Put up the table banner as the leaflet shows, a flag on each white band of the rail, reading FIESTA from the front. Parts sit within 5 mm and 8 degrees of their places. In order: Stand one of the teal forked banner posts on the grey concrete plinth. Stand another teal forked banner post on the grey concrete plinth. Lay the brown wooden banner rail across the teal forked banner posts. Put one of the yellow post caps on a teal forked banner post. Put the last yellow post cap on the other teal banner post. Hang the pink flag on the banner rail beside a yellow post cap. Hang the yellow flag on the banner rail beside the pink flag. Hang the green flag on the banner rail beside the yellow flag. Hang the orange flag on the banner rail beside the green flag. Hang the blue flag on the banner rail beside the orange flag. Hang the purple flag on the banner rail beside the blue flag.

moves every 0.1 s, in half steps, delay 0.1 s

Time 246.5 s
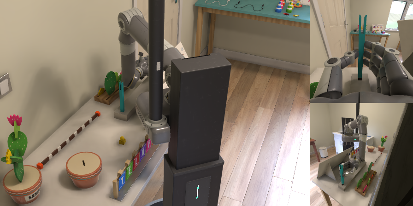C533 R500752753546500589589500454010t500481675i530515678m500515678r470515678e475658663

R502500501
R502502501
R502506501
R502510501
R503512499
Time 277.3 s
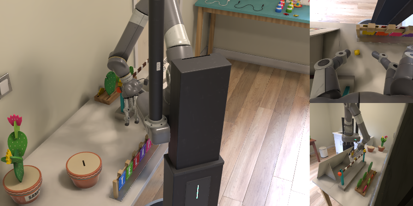C533 R490765636546587482463500407062t500456676i530623658m500542678r470623659e510619655

R504540499501480504500
R502518501
R502506501
hold
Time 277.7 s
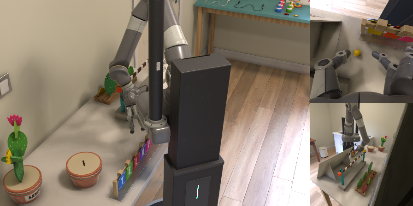C533 R491773636546588488475500403062t500456676i530623658m500542678r470623659e504625658

hold
hold
R500520500500498500500
R500542500500496500500
R500552500
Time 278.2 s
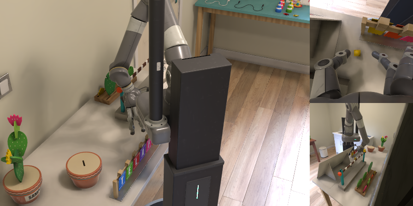C533 R491778636546588489476500403062t500456676i530623658m500542678r470623659e501628660

R502550501
R503542499
R500532500
R498518499
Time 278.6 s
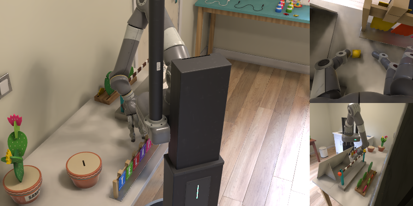C533 R492786636546588489476500403062t500456676i530623658m500542678r470623659e497635664

hold
hold
Rt500504500m500496500
Rt500512500m500488500
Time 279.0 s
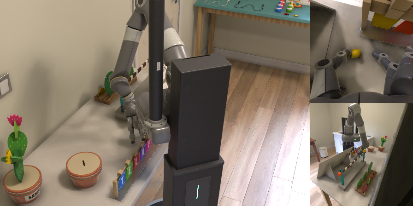C533 R491788636546588489476500403063t500456676i530623658m500542678r470623659e495637664

Rt500512500m500488500
Rt500512500m500488500
Rt500512500m500488500
Rt500512500m500489500
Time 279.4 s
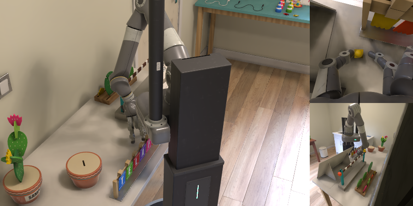C533 R491788636546588489476500403037t500468676i530623658m500528678r470623659e495637664

Rt500505499i500501499m500493498r500501499
Rt500513496i500498502m500482493r500498502
Rt500519493i500494505m500472488r500494505
Rt500515495i500491507m500479492r500491507
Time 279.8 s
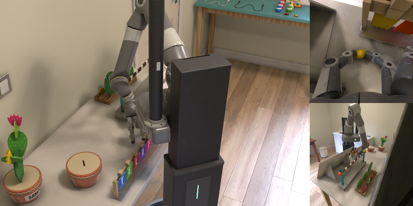C533 R491788636546588489476500403020t500476675i530620661m500519677r470620661e495637664

Rt500508497i500490507m500489496r500490507
Ri500494505r500494504
Rt500509497i500498501m500487495r500497502
Rt500511496m500483494
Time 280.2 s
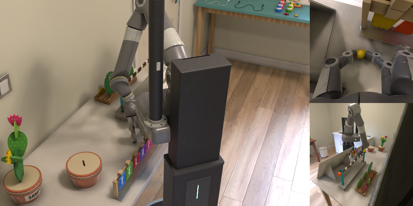C533 R491788636546588488477499403021t500476675i530608670m500520677r470609669e496637664

Rt500513495i500498501m500480492
R501496503t500516494i500495503m500476490
R502478501t500518493i500494503m500473488
R501454498t500518493m500472488
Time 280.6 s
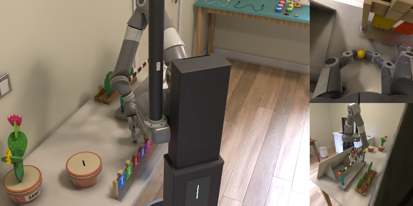C533 R492787636546588488476499403020t500476675i530605672m500520677r470606671e496637664

R492432491502504501500t500513495i500496502m500479492r500502499
R486416485501510503500t500511496i500494503m500484494e546434463
R496398488501518503500t500513496m500481493e571420453
R512386496499526502500t500515495m500477491
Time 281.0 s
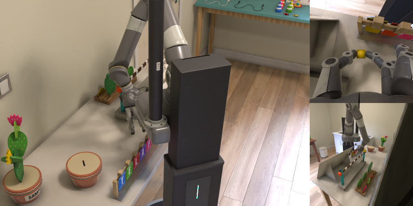C533 R490770634543589487472500404020t500476675i530598675m500520677r470607671e503624658

R529386508499534502500t500517494i500498501m500474489
R540394518499538502500t500518493m500472487
R548406527498542499500
R556416534498546499500i500499500
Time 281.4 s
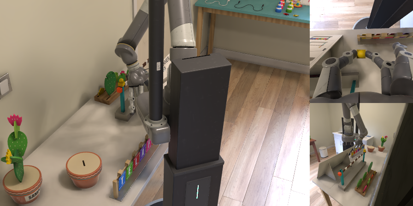C533 R496746636537590478448500415020t500477675i530596676m500520677r470608671e524604639

R564420543498550499500m500473488
R575422553497556497500
R582426562497558497500
R585430567497558497500
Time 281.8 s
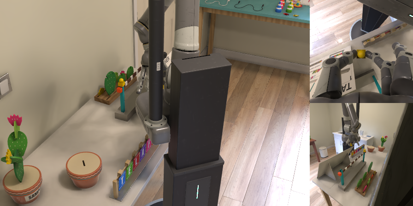C533 R511728646525590465419500441020t500477675i530595676m500520677r470608671e533594618

R589436568497558497500
R590440569497556497500
R590442571496554499500
R589442573496550499500
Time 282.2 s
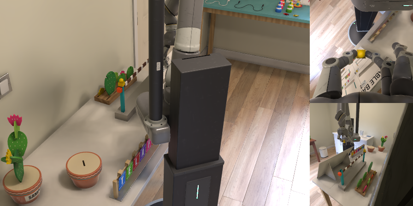C533 R529714661508589456402499481020t500477675i530595676m500520677r470608671e538593613

R586442570497544497500
R579442565497538497500
R564448554498528499500
R546460537498518499500
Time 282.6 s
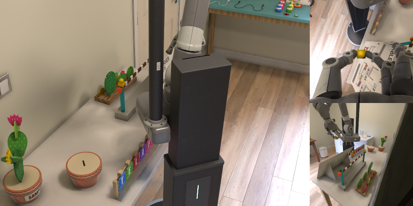C533 R546701676493589454401499513020t500477675i530595676m500520677r470608671e546596618

R527476520499510497500
R512490508
Rt500515494i500499500m500476490
Rt500509497i500498501m500484494
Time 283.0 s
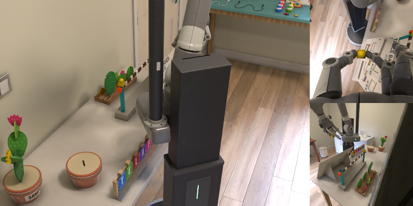C533 R551696680491588454402500519020t500477675i530594676m500520677r470608671e549597621

Rt500507498m500488496
Ri500500501 B500500502
Ri500501500 B500500507
B500500515
B501500522
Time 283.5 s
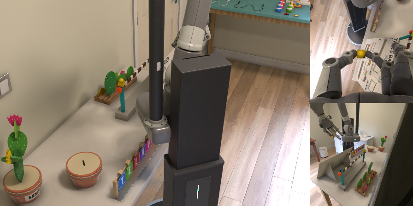C533 R551696680492588454402500518021t500476676i530594677m500520678r470608671e549597621

R497500501 B501500529
B500500535
B499500543
B499500550
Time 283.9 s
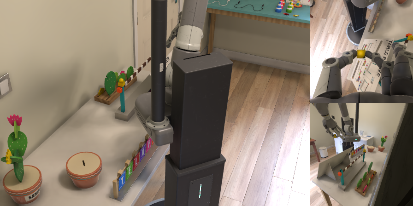C533 R541696681496588453400500510021t500476676i530594677m500520678r470608671e545597622

R498500499 B500500556
B500500561
B499500565
B499500569
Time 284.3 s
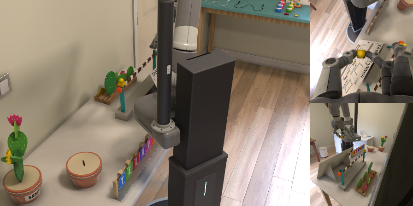C533 R523696681504588453400500493021t500476676i530594677m500520678r470608671e536597623

B499500574
R497500500 B499500576
B499500578
B499500580
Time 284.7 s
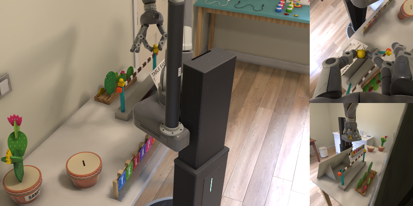C533 R499696675514588455404500470021t500476676i530594677m500520678r470608671e526597622

B499500582
B499501581
B499501581
B498501579
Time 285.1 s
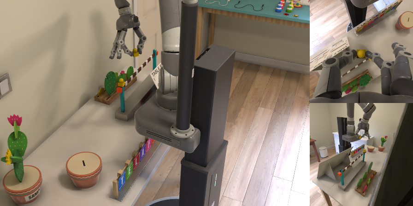C533 R475696663525588460415500447021t500476676i530594677m500520678r470608671e514597618

B498501577
B499501576
B499501573
B499501568
